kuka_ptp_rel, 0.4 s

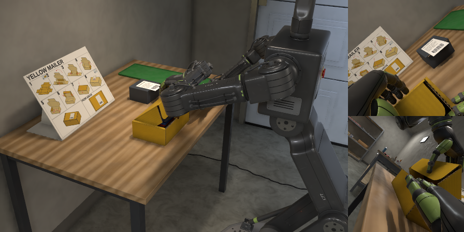R joints 57 51 -104 73 8 50 44, 440 -167 803, 14 61 -78, 16 77 62, 30, tips 56 104 74, 27 143 97, 4 154 102, -18 143 97, -40 124 84. L joints 70 13 -89 101 19 -80 82, 509 -66 941, 24 -6 -97, -95 18 -25, 60, tips 16 -9 125, 21 -84 125, 4 -83 125, -13 -79 122, -27 -82 109. Torso joints 458. Base. Camera -127 1270 1655, 37 -79 -48, -90 -43 1

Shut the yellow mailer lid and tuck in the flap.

R: PTP_REL {A1 1.87, A2 2.79, A3 -0.26, A4 4.13, A5 -0.91, A6 -1.29, A7 1.41}
R: GRIP(27.9)
R: SET_middle({middle_x 0.0, middle_y 0.5, middle_z -1.0})
L: PTP_REL {A1 0.00, A2 0.04, A3 -0.03, A4 0.35, A5 -0.11, A6 -0.28, A7 0.14}
L: GRIP(58.9)
L: SET_thumb({thumb_x -0.7, thumb_y 4.2, thumb_z 0.0})
L: SET_index({index_x 0.1, index_y -2.4, index_z 0.0})
